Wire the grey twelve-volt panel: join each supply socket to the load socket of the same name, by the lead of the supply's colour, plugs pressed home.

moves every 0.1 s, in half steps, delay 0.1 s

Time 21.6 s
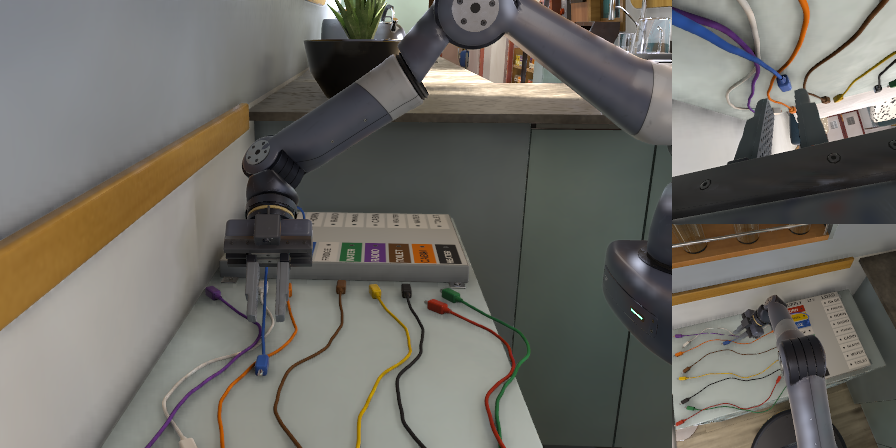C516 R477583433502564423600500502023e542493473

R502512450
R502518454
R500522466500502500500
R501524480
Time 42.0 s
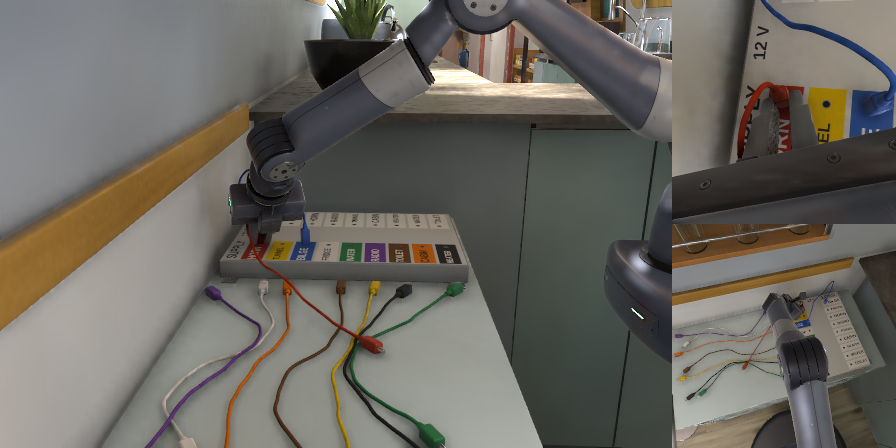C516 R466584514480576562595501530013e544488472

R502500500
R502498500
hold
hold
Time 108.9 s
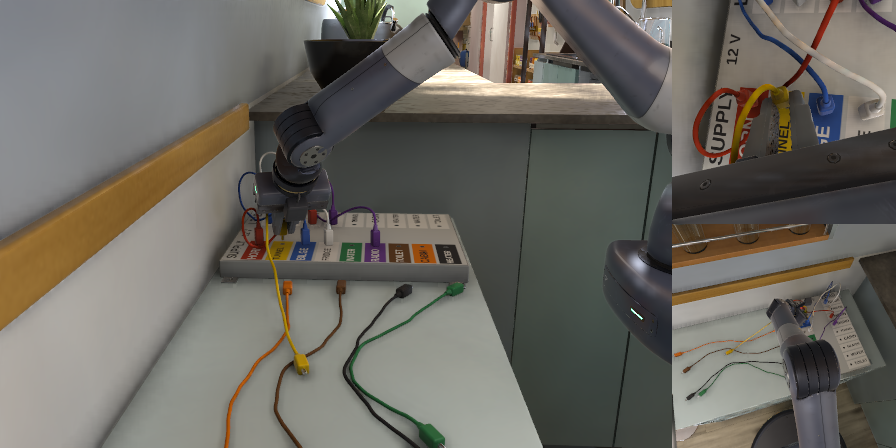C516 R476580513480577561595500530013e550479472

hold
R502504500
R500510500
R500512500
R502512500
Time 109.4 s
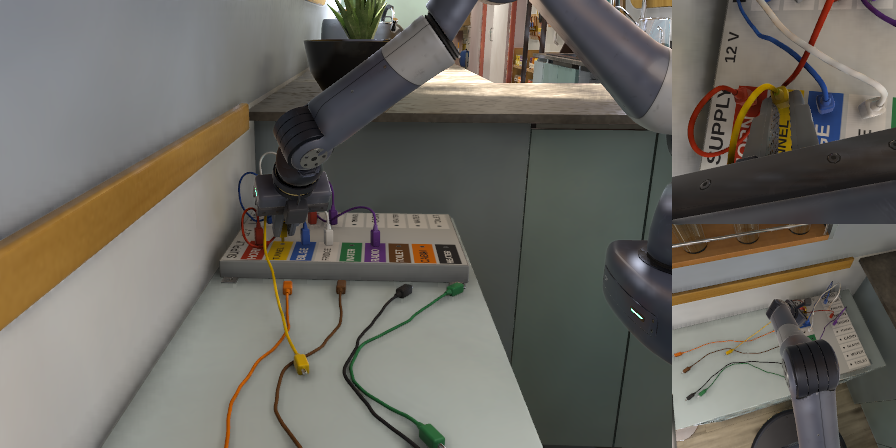C516 R476581513481577561595500530013e550479472

R504514501
R504518501
hold
hold
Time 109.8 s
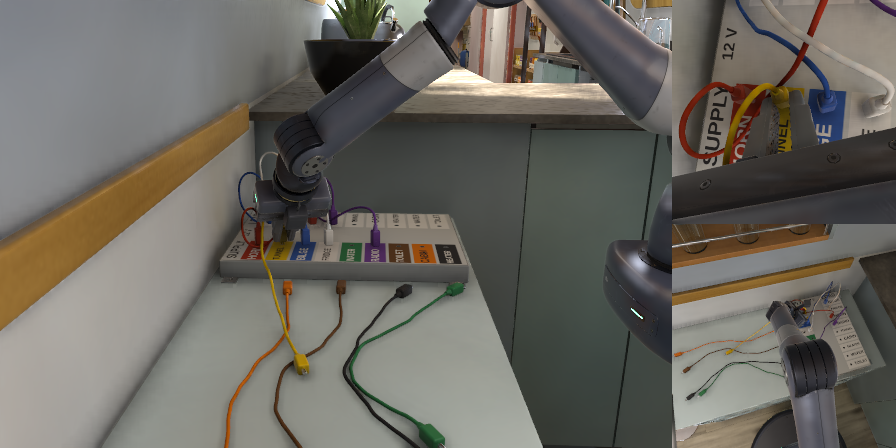C516 R475583513480577561595501530013e549481472

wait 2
R502506500
R502508500
R502510500
R502512500
R502514500
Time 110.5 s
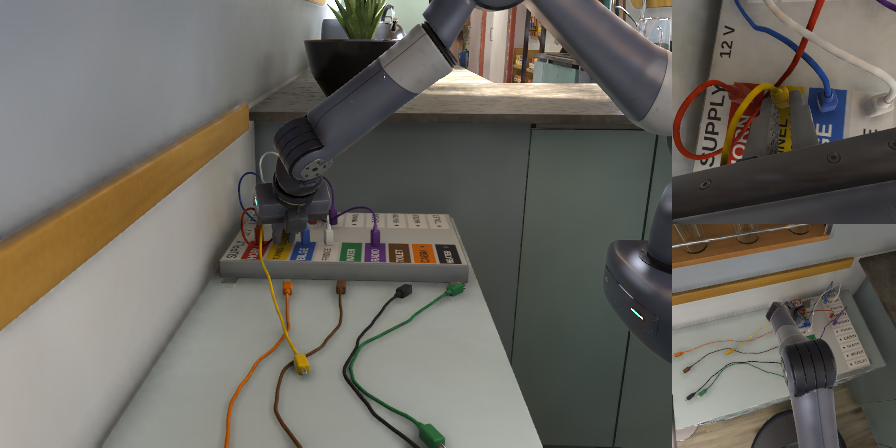C516 R475584513480577561595501530013e549481472

R502512500498500498500
R502508500
R502502500
R502500502
R502498502
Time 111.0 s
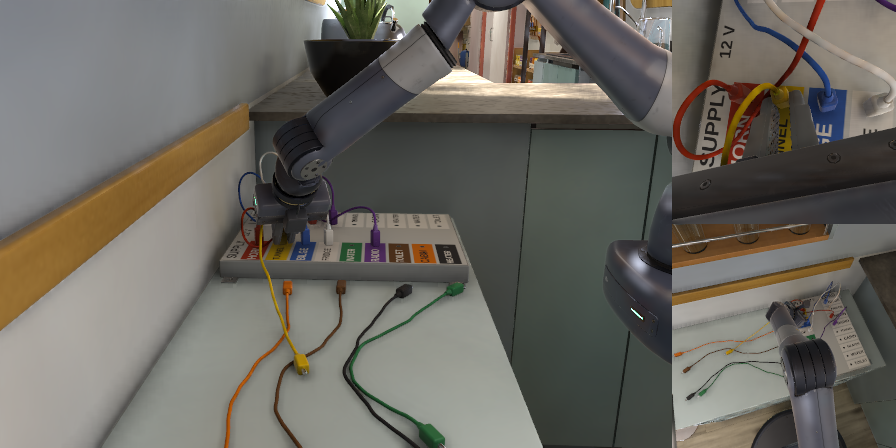C516 R475584513481577561595500530013e549481472

hold
hold
hold
R502498500500500500510
R502498500500500500505
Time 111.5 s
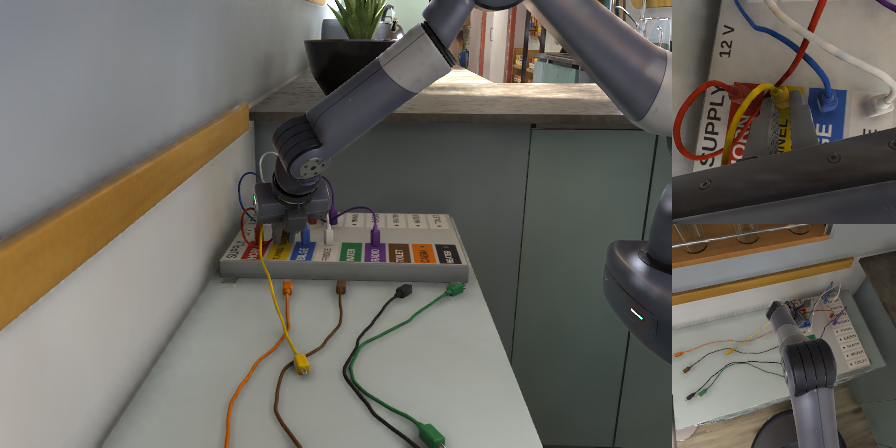C516 R475584513481577561595500530013e549481472

hold
hold
hold
R502494496
R505490491
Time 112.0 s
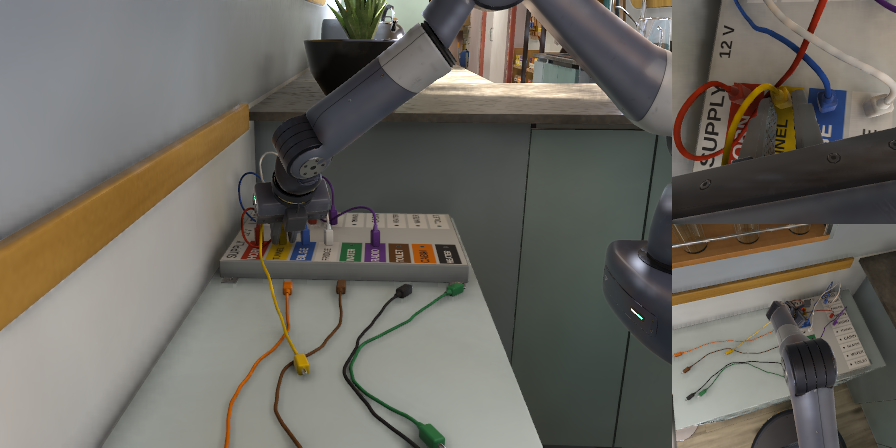C516 R476584513481577561595500530018e549481472

R508484481
R510478471
R511470461496500499500
R514468453490500499505
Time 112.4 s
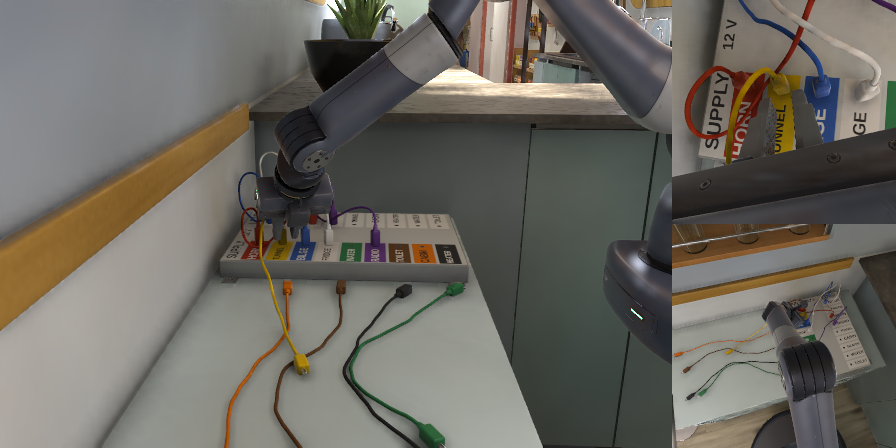C516 R477580508481577560595500530018e550478470

R515472449476502497500
R513478445464502495500
R511486443460502495500
R512492439459502493500
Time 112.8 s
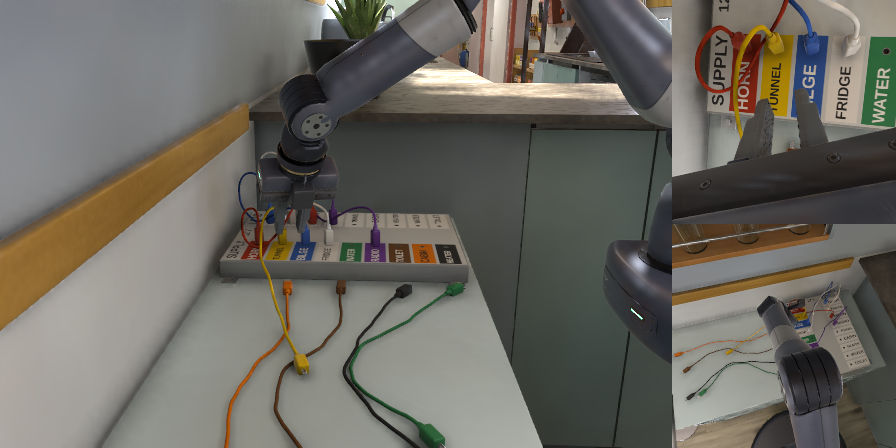C516 R480574496483588544596503529023e556472468

R510498439457502492500
R508500438455502492500
R508502438457504492500
R508504438457504492500
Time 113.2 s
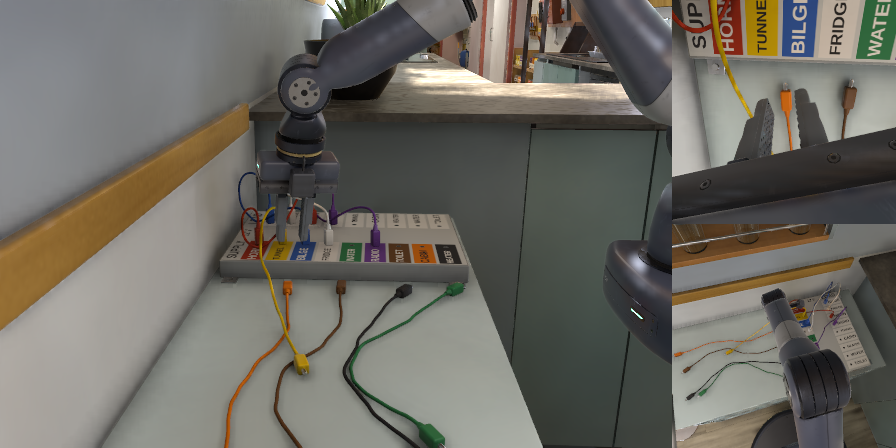C516 R482574483489598514596507526023e558469469

R510506439457502490500
R508506438457502490500
R508506438457504490500
R508508438457502490500
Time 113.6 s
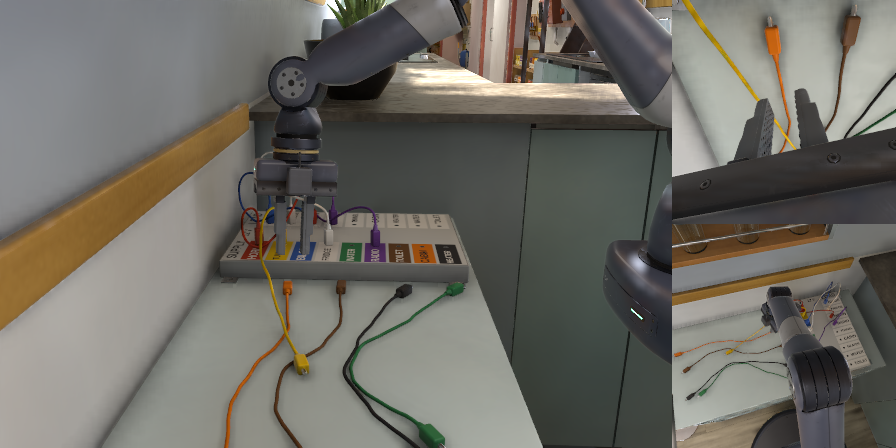C516 R483575469496598483597508521023e556471472

R508506438457502490500
R508506438457502488500
R507506442459502489500
R507506446457502488500
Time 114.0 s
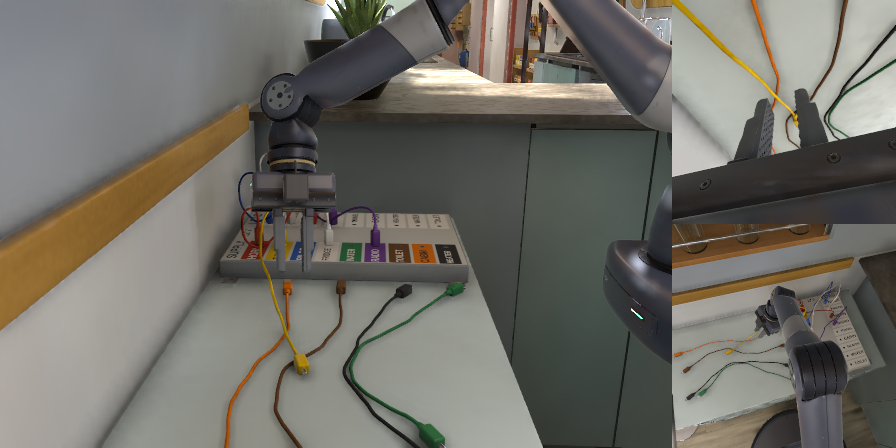C516 R484577455503588453598506518023e552477474

R508504455457502488500
R507502465459502489500
R505500476469500490500
R502498486481500494500
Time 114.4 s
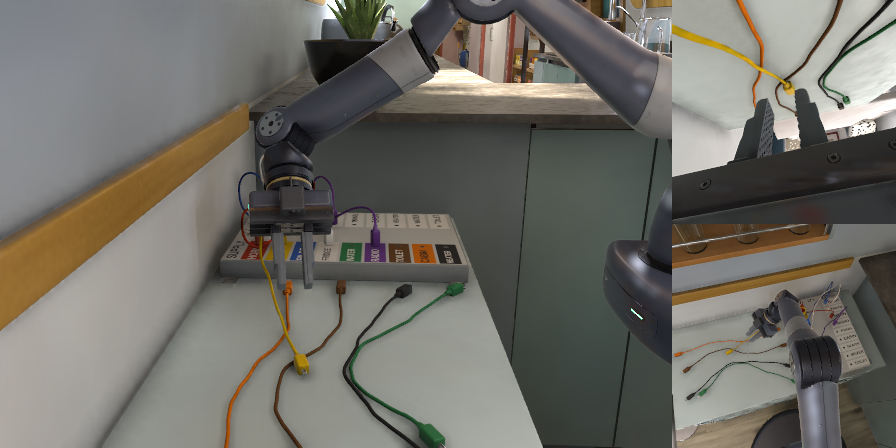C516 R485578446510569429599502515023e547485477

R501498494490500497500
hold
hold
hold
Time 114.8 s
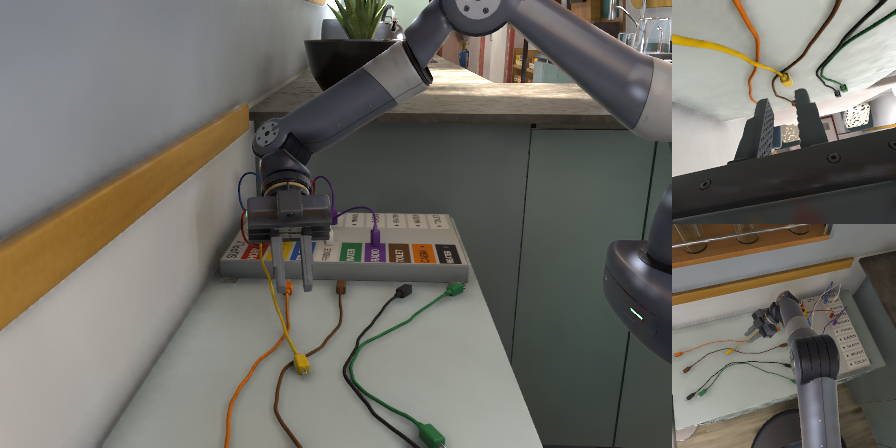C516 R485578445512564424599500515023e545489478

R503500492
R504504482500498500500
R506508470500496500500
R507510461500494500500
R508512453500494500500
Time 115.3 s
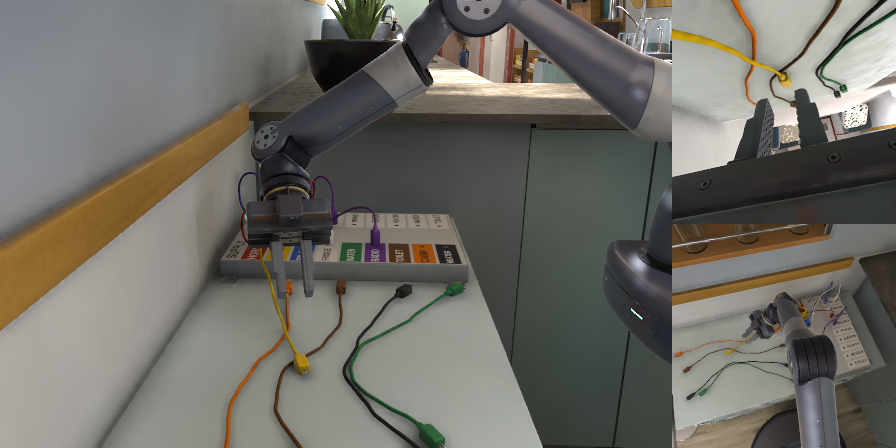C516 R486579441513564425599500517023e544489476

R509514449500494500500
R508514451500494500500
R508516453500494502500
R508518455500494502500
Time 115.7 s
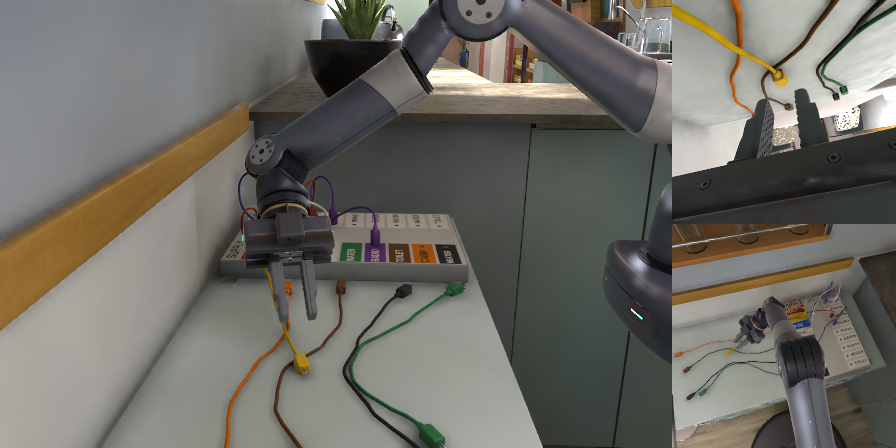C516 R487582431517564425598500522023e543491470

R507522459
R506524470498498500500
R506524485
R503520494
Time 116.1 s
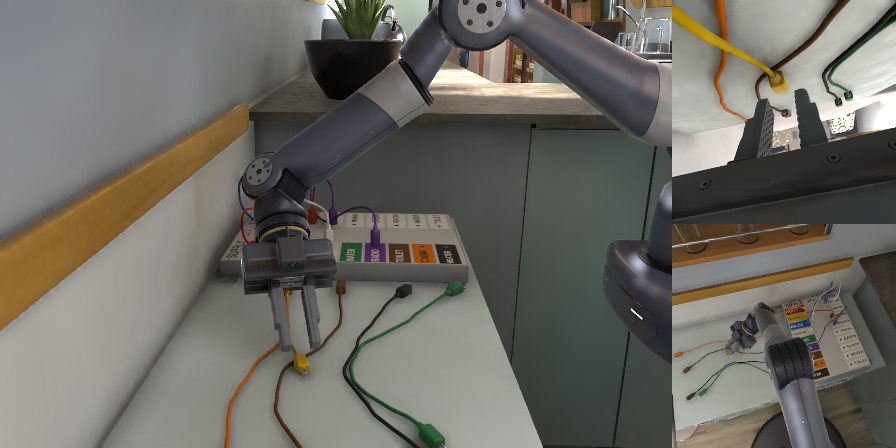C516 R489587422519564425597500525023e541494466

R502512498
hold
hold
R502498502502500500477
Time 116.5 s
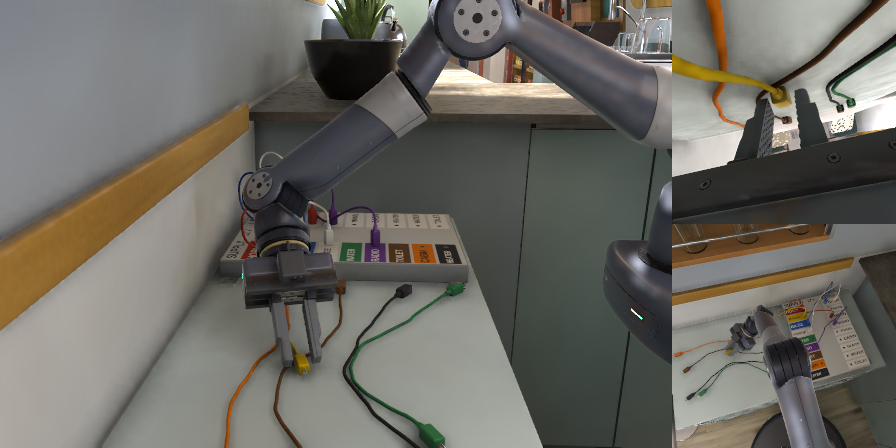C516 R489591421519564425597501525023e540496465

hold
hold
hold
hold
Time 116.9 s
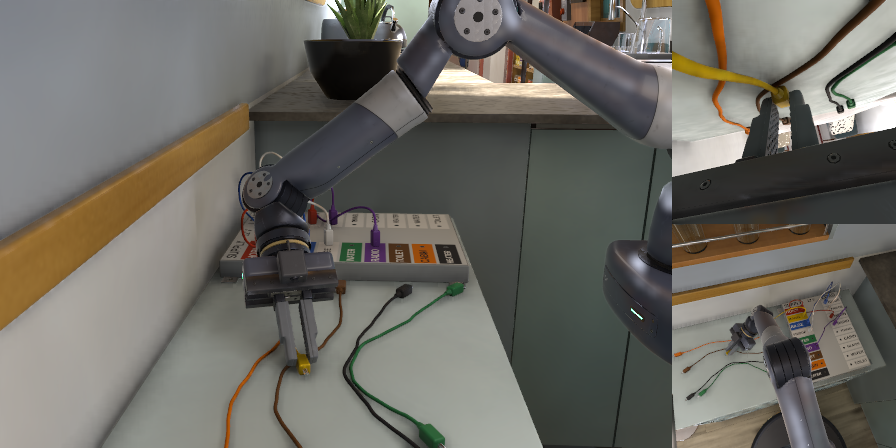C516 R489591421519564426597500525013e540495465

hold
R500486500
R502470502
R503444506499498506500
R504424517498494512500
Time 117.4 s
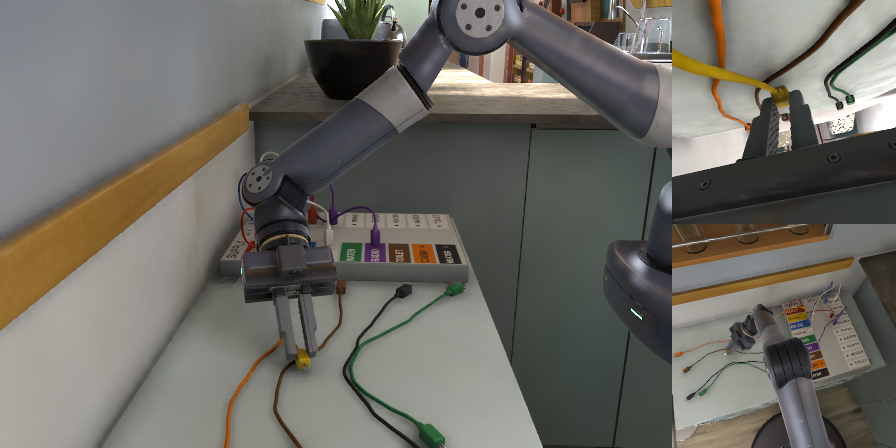C516 R489588421519565426597500525013e541493465

R507410541501490524500
R512404568503486537500
R515408589505482543500
R516416597506478545500
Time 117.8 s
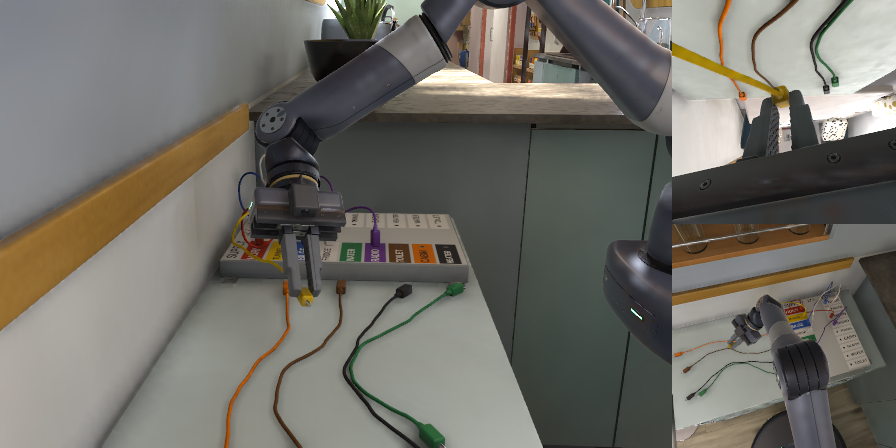C516 R490569430511568427593518531013e551478469

R517422601508478545500
R517426601509478543500
R519428603511478544500
R521432605513476544500
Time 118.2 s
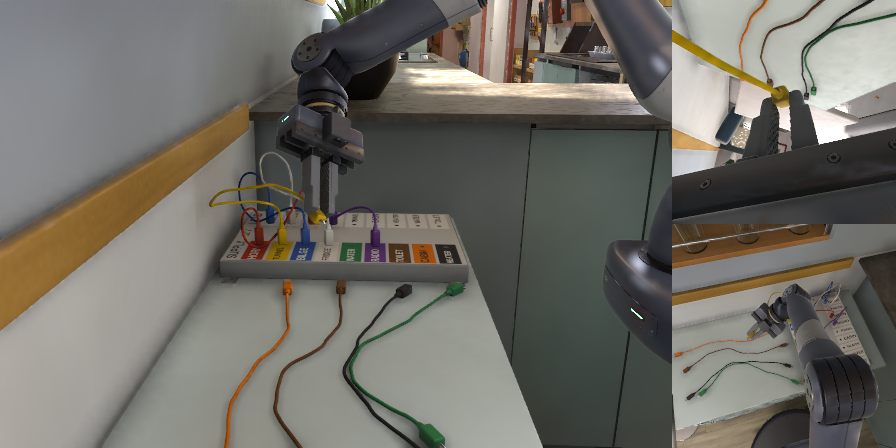C516 R493552452498573432576545547013e565464477

R522438612517476542500
R524446612517476540500
R526452614517476540500
R530460617519476541500
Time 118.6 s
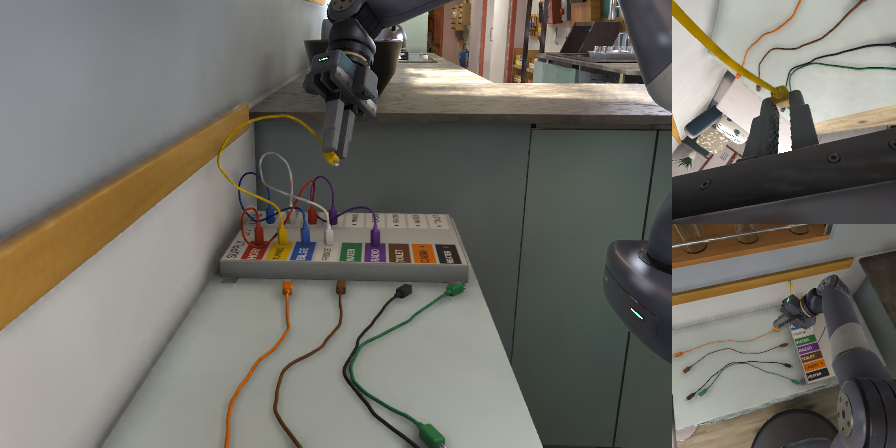C516 R498538476484578439548560564013e578456483

R531468621521474541500
R533474619523474539500
R535484621525476538500
R537492620526476536500
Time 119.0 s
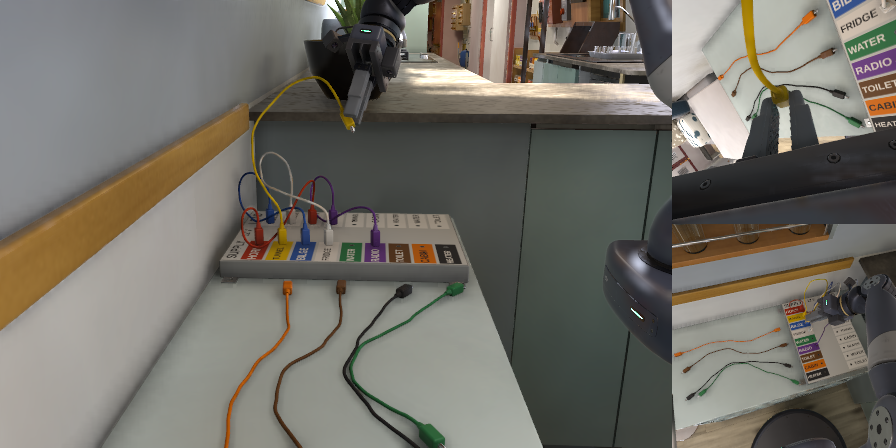C516 R504531502471580447516559579013e587453489

R537498620528474534500
R537508620530474534500
R537524618530474534500
R534542611532476532500
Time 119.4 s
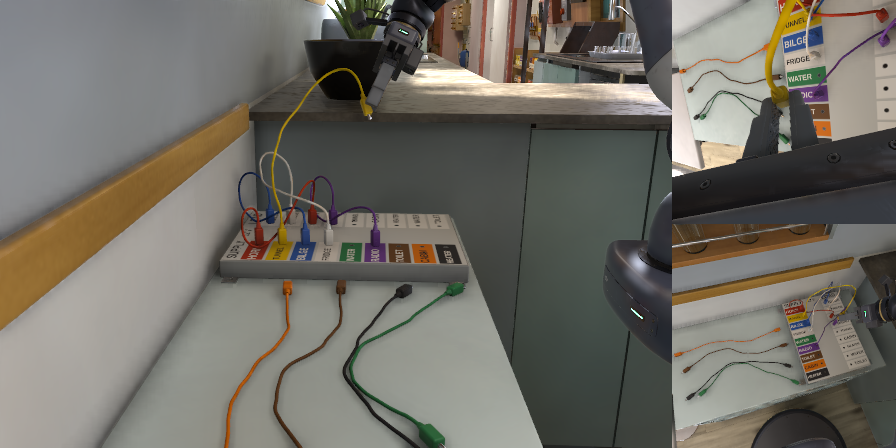C516 R512531529458580457486541590013e592454498

R525568590534476531500
R518594563533476528500
R504614529529480524500
R494620501524486517500
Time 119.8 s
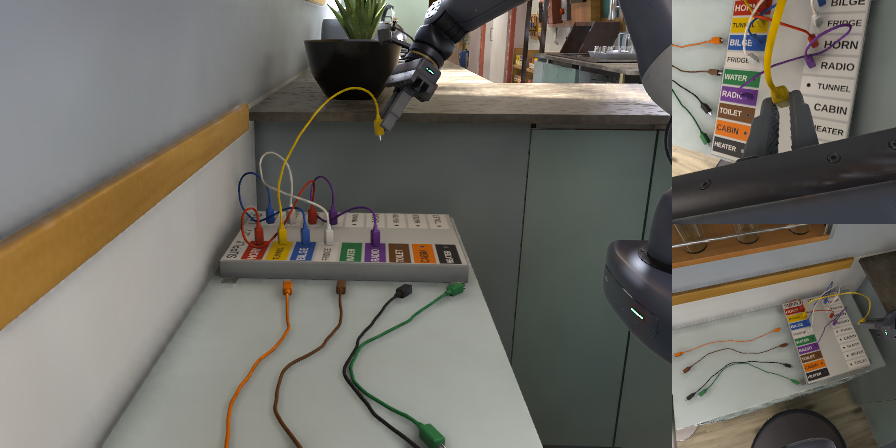C516 R518545549447578467462513592013e593459508

R482618484
R473606478506498503500
R463578477
R459552477
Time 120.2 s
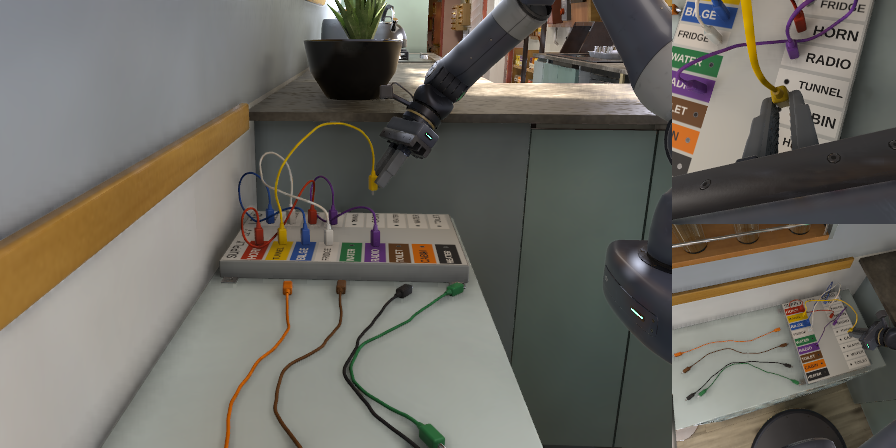C516 R514571548443577472456500590013e586468515

R468530482
R479516487
hold
R498500498
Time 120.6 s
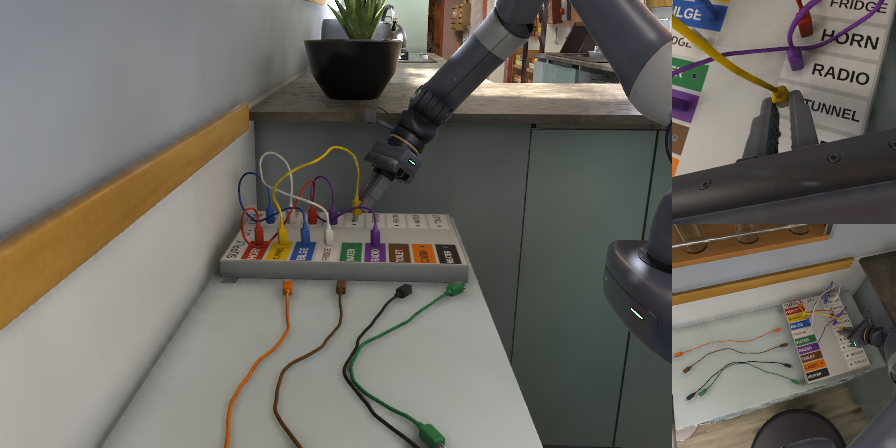C516 R507579544443577472456499590013e580473516

hold
hold
hold
R498504498
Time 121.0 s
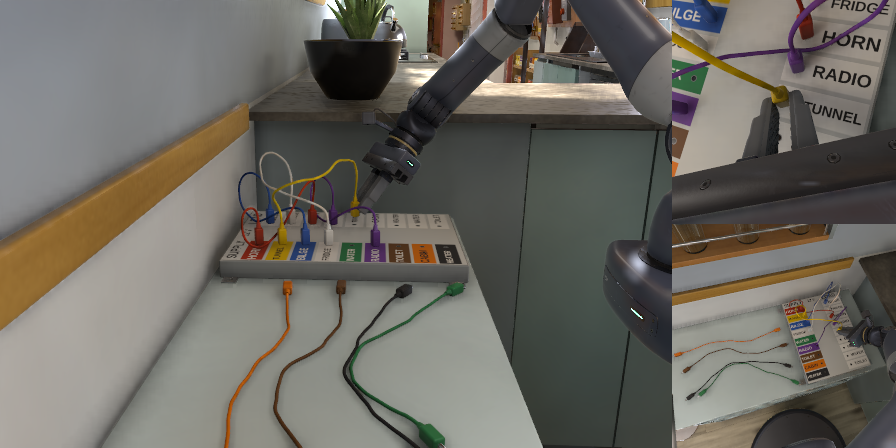C516 R507579544442577472456499590013e579473516

R498510500
R500512500
R502512500
R502512498
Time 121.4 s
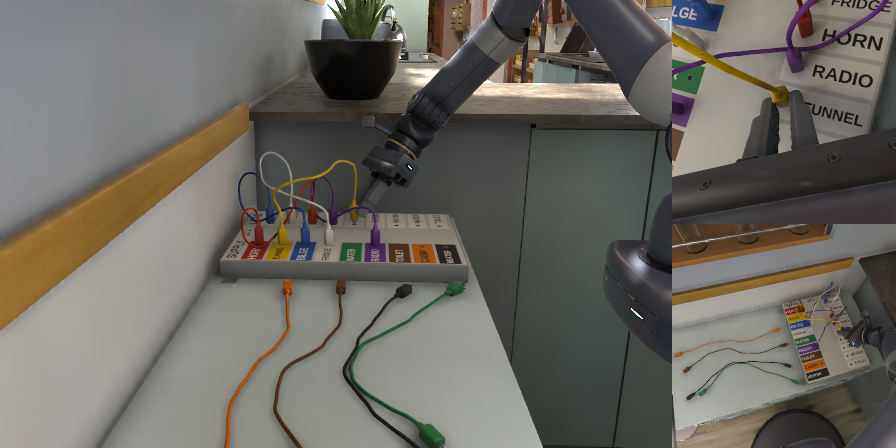C516 R507581544442577472456499590013e579474517

R502516498
hold
hold
hold
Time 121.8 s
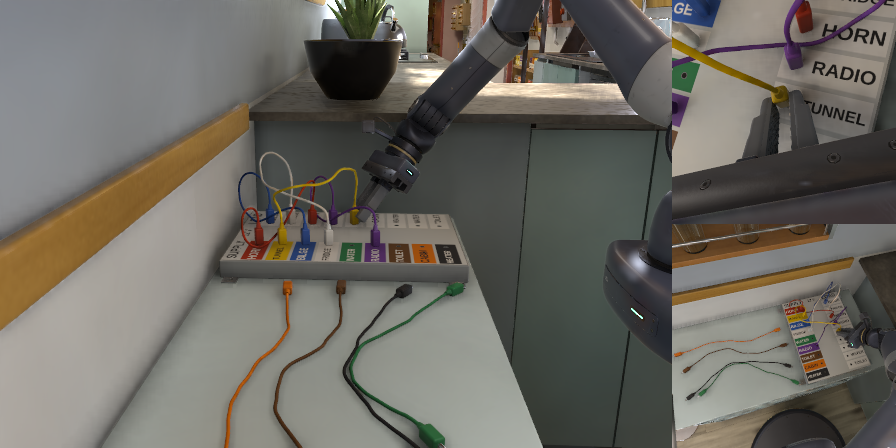C516 R507583544442576472456499590013e578475518

hold
R500504498
R500506498
R500508498
R502510498
R502512498
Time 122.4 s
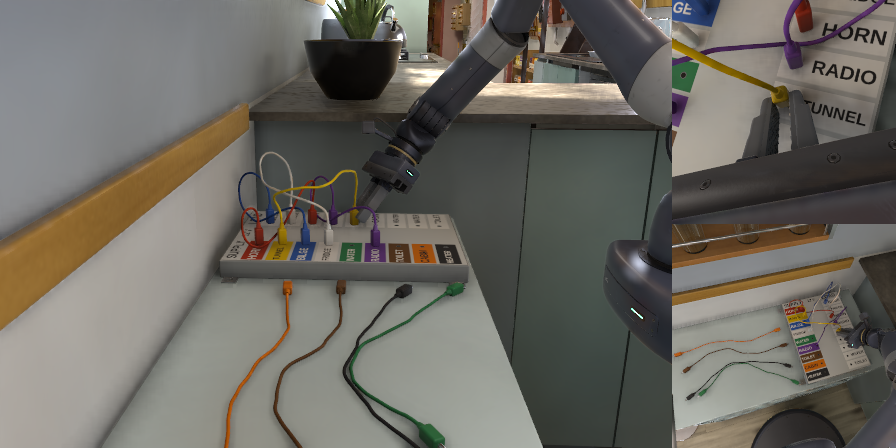C516 R507583544442576472456499590013e578475518

R500510498
R500506498
R500502498
R500500498
